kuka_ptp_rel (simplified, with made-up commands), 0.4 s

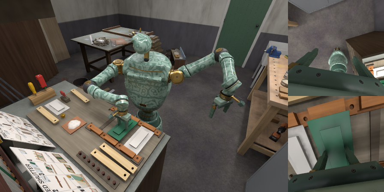R joints 93 19 -88 102 116 -112 134, 464 -35 63, 7 -2 -100, -25 -97 0, 53. L joints 41 131 -39 113 149 -92 67, 283 537 218, 0 0 -100, 70 -71 0, 110. Torso joints 282. Base. Camera 1039 313 827, -75 -26 -61, -34 94 1

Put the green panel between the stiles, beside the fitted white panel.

R: PTP_REL {A1 -1.17, A2 0.02, A3 -0.16, A4 -0.49, A5 -0.77, A6 0.71, A7 -0.82}
R: GRIP(43.3)
